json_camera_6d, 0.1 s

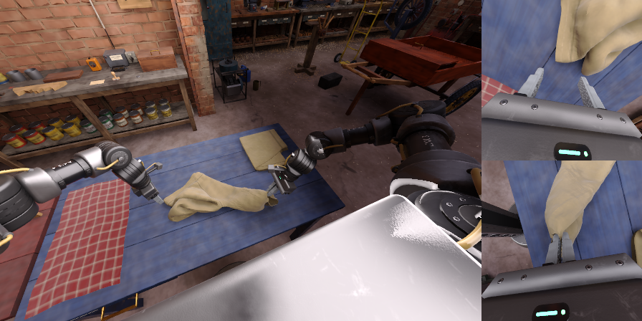R 125 139 701, -46 65 60, -28 -75 60, 4. L -379 158 722, 4 60 80, 69 57 -46, 68. Base. Camera 1547, 0 -63 -78
{"right": {"position": [0.125, 0.139, 0.701], "rotation": [-0.842, -0.103, -0.529, -0.285, -0.749, 0.599], "gripper": 0.004}, "left": {"position": [-0.379, 0.158, 0.722], "rotation": [0.728, -0.562, 0.393, 0.685, 0.565, -0.459], "gripper": 0.068}, "base": [0.000, 0.000, 0.000]}

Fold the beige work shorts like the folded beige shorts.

{"right": {"position": [0.125, 0.139, 0.701], "rotation": [-0.842, -0.104, -0.529, -0.284, -0.749, 0.599], "gripper": 0.002}, "left": {"position": [-0.371, 0.156, 0.740], "rotation": [0.746, -0.520, 0.415, 0.666, 0.582, -0.467], "gripper": 0.068}, "base": [0.000, 0.000, 0.000]}
